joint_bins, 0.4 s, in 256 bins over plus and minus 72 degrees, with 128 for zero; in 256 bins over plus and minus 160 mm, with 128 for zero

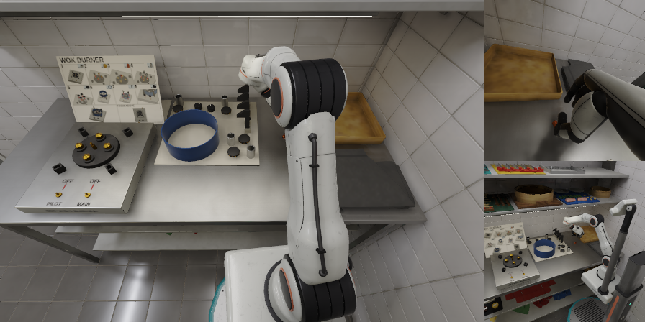R joints -4 35 85 -70 96 121, 667 -125 105, 22 -21 -95, -58 -81 4, 15, tips 24 39 154, 25 90 156, 8 62 105, -14 57 94, -30 55 85. Torso joints 512. Base. Camera 16 149 711, 60 -6 -80, -10 -100 0

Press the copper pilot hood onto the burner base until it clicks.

129 141 106 125 156 126 25 129 130 128 128 129 129 128 128 128 128 128 128 128 128 128 128 128 128 128
